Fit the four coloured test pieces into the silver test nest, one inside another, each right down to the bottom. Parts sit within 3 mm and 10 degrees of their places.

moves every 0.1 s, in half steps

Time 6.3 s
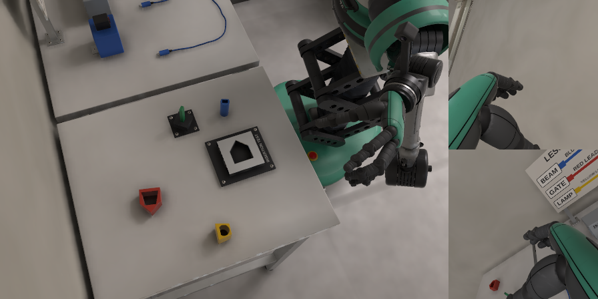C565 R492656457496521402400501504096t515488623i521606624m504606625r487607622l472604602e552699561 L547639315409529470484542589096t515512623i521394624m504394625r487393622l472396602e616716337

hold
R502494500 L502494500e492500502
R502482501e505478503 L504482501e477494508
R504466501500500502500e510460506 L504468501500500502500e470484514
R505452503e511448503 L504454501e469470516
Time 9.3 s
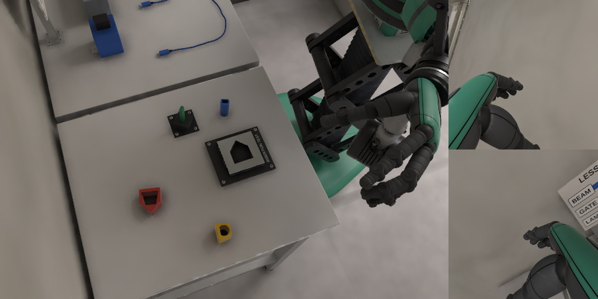C565 R482621435496521402400501505096t515488623i521606624m504606625r487607622l472604602e551658544 L537605294410530470484541590096t515512623i521394624m504394625r487393622l472396602e586686338

B516522500
hold
hold
hold
hold
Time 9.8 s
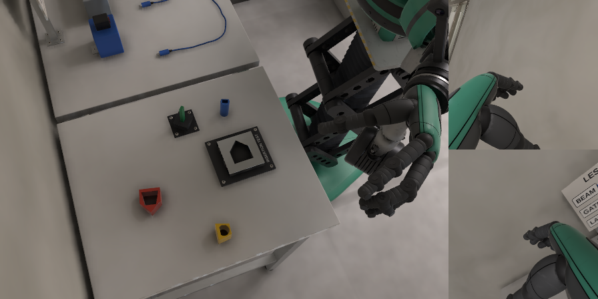C565 R482620434495520402400501505096t515488623i521606624m504606625r487607622l472604602e548658538 L537603293409529469484542589096t515512623i521394624m504394625r487393622l472396602e583686332

hold
hold
hold
hold
hold
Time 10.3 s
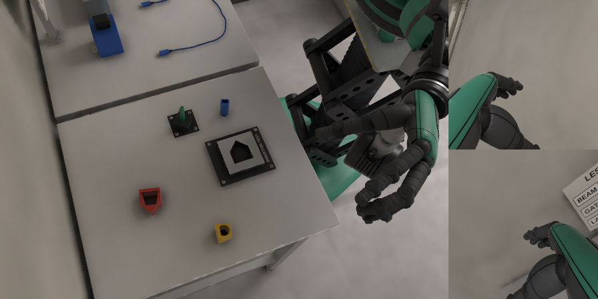C565 R481620433495521402400501505096t515488623i521606624m504606625r487607622l472604602e548658538 L536603292409530470484542589096t515512623i521394624m504394625r487393622l472396602e583686332

hold
hold
Li499500500m500504500
Li498500500m500524497r500516501l500505502
Li496500500m501550480r500543492l502529507
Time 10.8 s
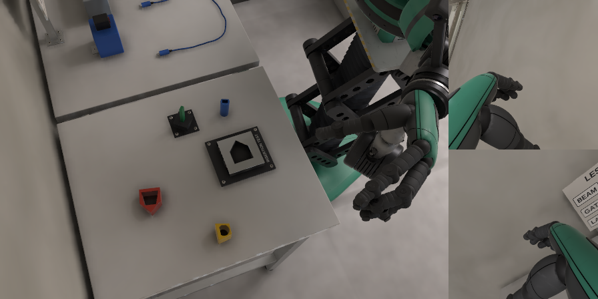C565 R481620433495521402400501505096t515488623i521606624m504606625r487607622l472604602e548658538 L536604291409530470484542589094t515512623i520394624m504411624r487404623l472400604e583686332

Li495500500m502554456r502562465l506558491
Lm502533457r503547448l507558463
Lm501512474l505532455
Ll501507468
Lm500501495l500500490
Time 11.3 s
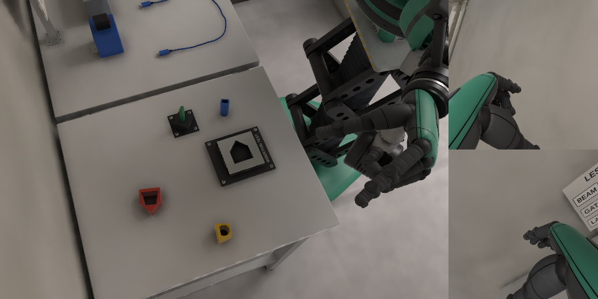C565 R481620433495521402400501505096t515488623i521606624m504606625r487607622l472604602e548658538 L536604292409530470484542589071t515512623i515396624m506456578r490461570l479462563e583686332

L500500500t500499500i500502500r500499496l500499495
L489516505500506494500t500493501i500507501r500499496
L474536511502512485500t500488501i500511500
L459558517504518474500t500486501i500508499
L447572519504524468500t500494500
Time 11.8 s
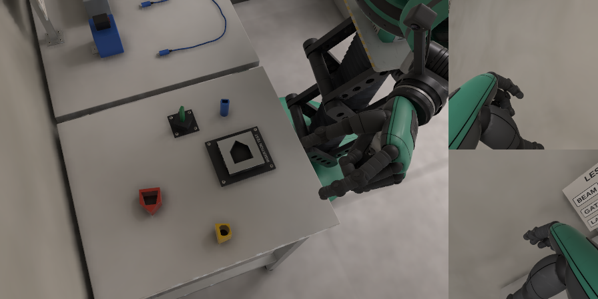C565 R481620433495521402400501505096t515488623i521606624m504606625r487607622l472604602e548658538 L530613294412542479498541591051t515499624i515410626m506456574r490460566l478461560e585688333

L440580523504528466500t500495500
L440582523501528465500i500501500
L440582523499528463500
L440582523497528464500
L438582526498528466500
